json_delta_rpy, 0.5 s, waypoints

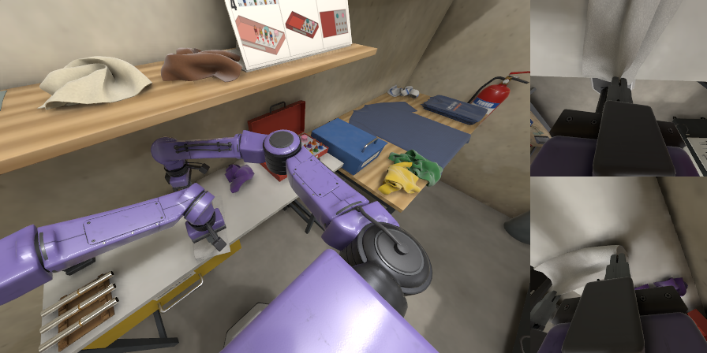R 605 -74 75, 0 0 -100, 89 -45 0, 2. L 396 -61 59, 0 0 -100, -16 -99 0, 2. Base. Head -38 48. Camera 112 -49 617, 53 -41 -74, -62 -79 0

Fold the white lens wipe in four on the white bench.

{"right": {"position": {"x": -4.7, "y": 13.0, "z": 11.4}, "rotation": {"roll": -0.1, "pitch": 0.0, "yaw": -23.0}, "grip": 0.00}, "left": {"position": {"x": -1.0, "y": 28.1, "z": 16.9}, "rotation": {"roll": -0.2, "pitch": 0.6, "yaw": 1.3}, "grip": 0.00}, "base": {"forward": -0.1, "left": 0.0, "turn_left": 0.0}}
